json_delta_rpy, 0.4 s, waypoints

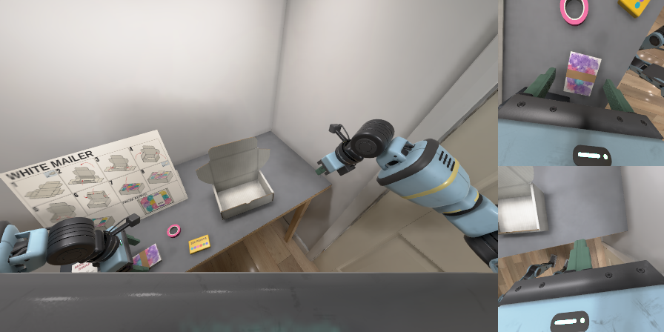R 504 -247 184, 33 20 -92, 50 -86 0, 0. L 271 342 52, 11 -14 -98, -79 -61 -1, 90. Base. Head 0 47. Camera 124 0 618, 68 0 -73, 0 -100 0

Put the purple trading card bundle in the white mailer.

{"right": {"position": {"x": 0.1, "y": 0.0, "z": 0.2}}, "left": {"position": {"x": 0.3, "y": -0.1, "z": -34.5}, "rotation": {"roll": 0.0, "pitch": 0.0, "yaw": -0.3}, "grip": 0.54}, "base": {"forward": 0.1, "left": 0.0, "turn_left": 0.0}}
